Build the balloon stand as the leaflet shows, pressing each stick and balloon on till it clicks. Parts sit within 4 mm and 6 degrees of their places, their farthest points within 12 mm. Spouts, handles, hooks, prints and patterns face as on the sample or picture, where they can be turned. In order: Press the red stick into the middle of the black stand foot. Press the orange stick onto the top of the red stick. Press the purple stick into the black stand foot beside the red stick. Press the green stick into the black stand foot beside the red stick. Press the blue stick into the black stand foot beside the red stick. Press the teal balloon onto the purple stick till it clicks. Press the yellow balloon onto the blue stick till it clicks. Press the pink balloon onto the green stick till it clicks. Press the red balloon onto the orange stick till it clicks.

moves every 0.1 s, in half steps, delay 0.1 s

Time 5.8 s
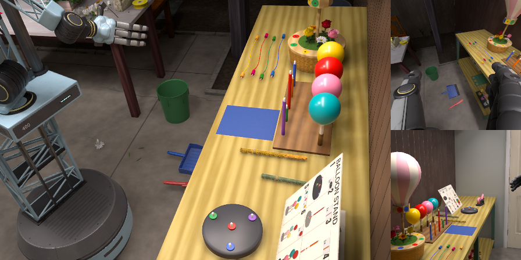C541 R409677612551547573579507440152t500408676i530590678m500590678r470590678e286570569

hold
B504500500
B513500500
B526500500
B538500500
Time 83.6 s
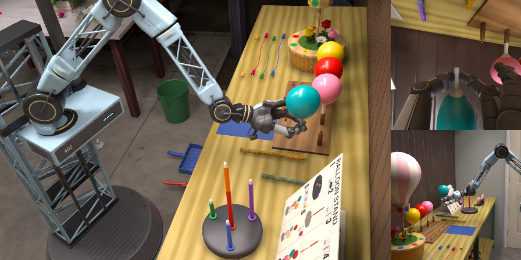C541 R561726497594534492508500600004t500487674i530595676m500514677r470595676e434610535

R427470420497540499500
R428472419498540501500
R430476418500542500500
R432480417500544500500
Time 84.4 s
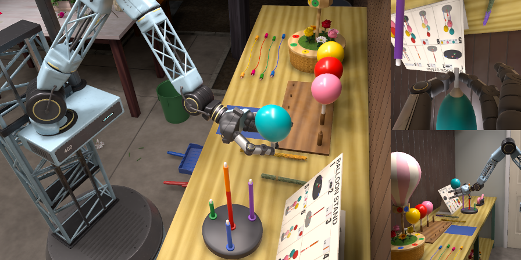C541 R532716463574534443561500579004t500487674i530594676m500514677r470594676e424602551

R441488421498540501500
R443486425498536501500
R451488438498526501500
R464490456500516500500
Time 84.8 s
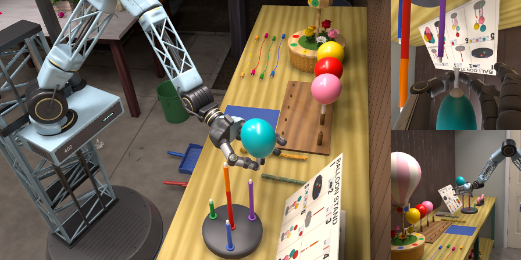C541 R519713446556535425580501560004t500487674i530594676m500514677r470594676e426606559

R481494476500508500500
hold
hold
hold
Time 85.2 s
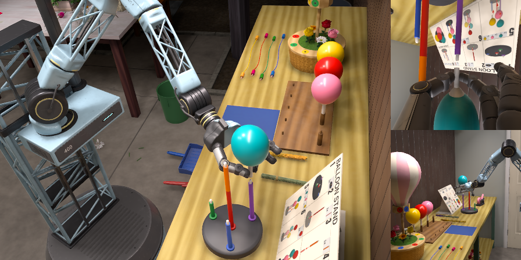C541 R514712440551535421584500554004t500487674i530594676m500515677r470594676e427607560

hold
R500508496503502498500
R500516493507502496500
R500522493507500496500
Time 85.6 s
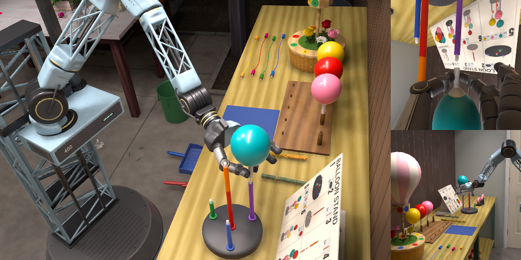C541 R514712440550535421584500554005t500487674i530594676m500515677r470594676e427607560

R498522497
R498522501
R499526503
R500534500
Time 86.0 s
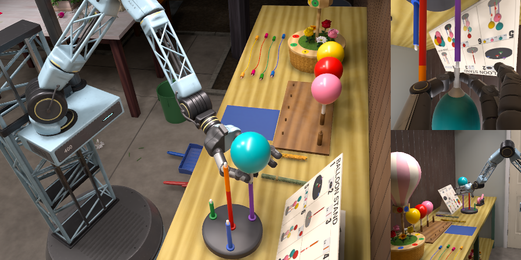C541 R514716439551536422585496553006t500486674i530594676m500516677r470594676e429608557

R500542500
R501528497t500522488m500467480
R498528504
R500514500t500517491m500475485r500500501
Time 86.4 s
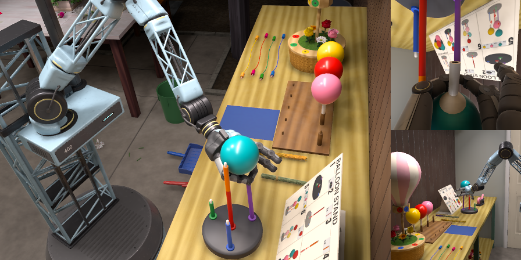C541 R514722439551536422584496553000t500495671i530594676m500502672r470594676e432611556

R500502500t500513494i500499501m500471484r500499501
Rt500516493m500468481r500499501
Rt500491504i500531481m500500501r500530480
Rt500491504m500498502r500531480
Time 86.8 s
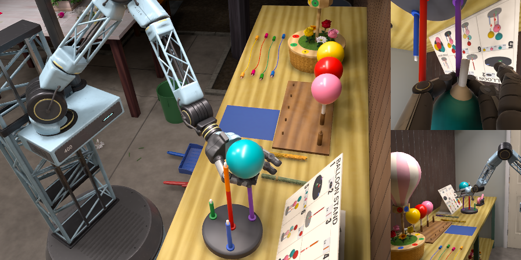C541 R514724439551536422584497553000t500494672i530594677m500510677r470594677e433612556

Rm500497501
Rt500499501m500497499
Rt500513495i500498502m500481490r500498502
Rt500519492i500493506m500473485r500492506
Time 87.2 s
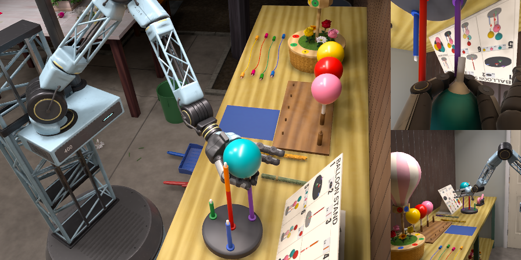C541 R514724439551536422584497553000t500486675i530624658m500509678r470624657e433612556

Rt500512495i500495504m500482490r500494505
Rt500498499i500501499m500502499r500501499
Rt500490502i500506495m500514503r500506495
Rt500489502m500515503r500506495
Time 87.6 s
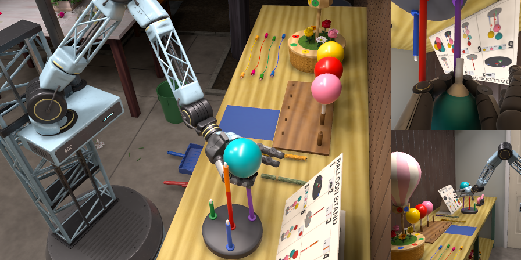C541 R514724439551536422584497553000t500492674i530619662m500502674r470619662e433612556

Rm500509502
hold
hold
hold
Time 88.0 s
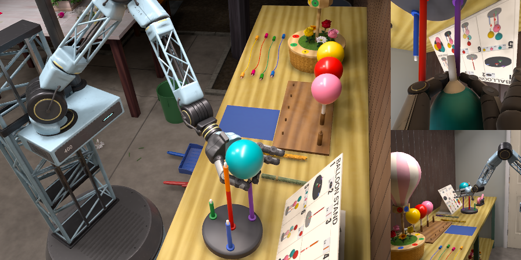C541 R514724439551536422584497553012t500481676i530624657m500517678r470624657e433612556

hold
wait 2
R500498500
R500488500
R500476500
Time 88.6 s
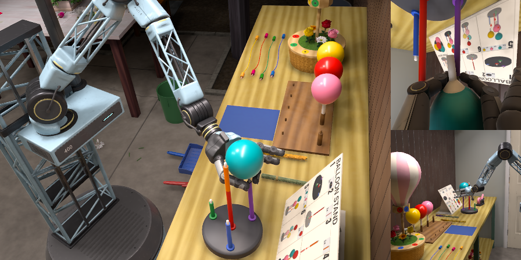C541 R514723439551537422584497553013t500481676i530624657m500517678r470625657e433612556

R497468499
R498468501
R498474501500502500500
R499478498
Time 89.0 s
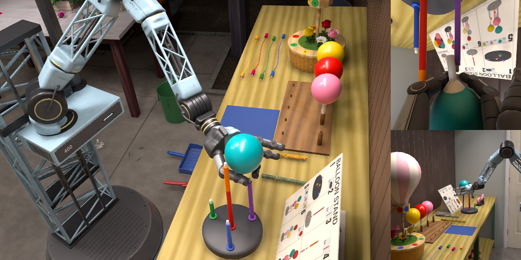C541 R514717439551537422584497553013t500481676i530624657m500517678r470625657e429609557

R499484498500508500500
R497486499500512500500
R498486501498516501500
R498482501500518500500
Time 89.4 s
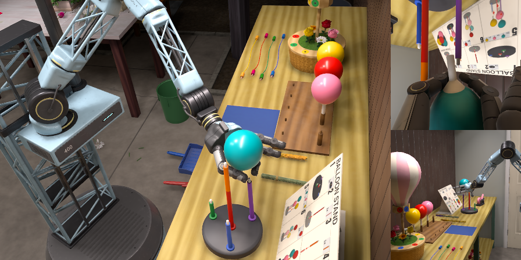C541 R513714439546537419588497548013t500481676i530624657m500517678r470625657e429610562

R498482501499518498500e511546566
R499482503499516498500e510540552
R498484501500516500500e507524531
R501482502500518500500e501504506
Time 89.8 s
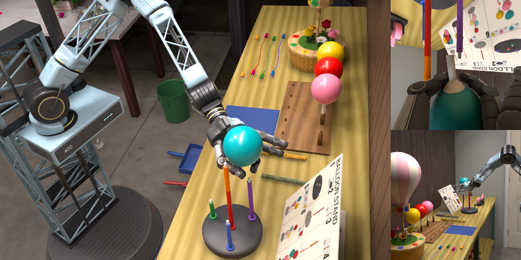C541 R512710439536536414593496537013t500481676i530624657m500517678r470625657e431619575

R497482495500520500500e498486480
R497486490500518500500e497476464
R497488488500518500500e500478458
R501490486500518500500
